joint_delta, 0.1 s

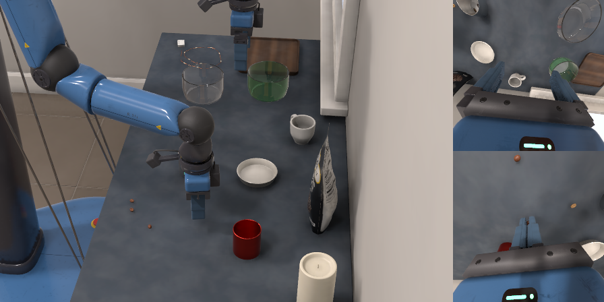R joints 18 9 78 0 -87 -28, 471 -345 801, 0 0 -100, -17 99 0, 6. L joints -24 25 87 0 -112 24, 533 17 977, 0 0 -100, 0 100 0, 94. Torso joints 766. Camera 650 -1522 1882, -8 79 -61, 100 10 0

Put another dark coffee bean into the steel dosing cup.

R441461578500460599498 L500500499500501500500
